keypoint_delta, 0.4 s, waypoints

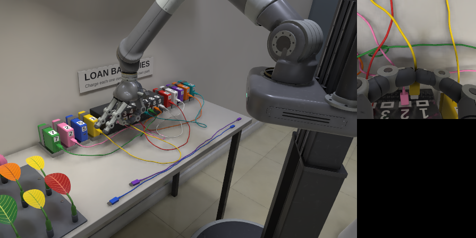R -156 523 955, 0 100 -10, -68 -7 -73, 0, tips 0 -13 159, 30 126 156, 0 7 161, -30 123 158. Base. Camera 608, 4 46 89, 100 -8 0

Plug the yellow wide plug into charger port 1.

R469535505498500501500500500t500509495i500500500m500486491r500503497 B500500500
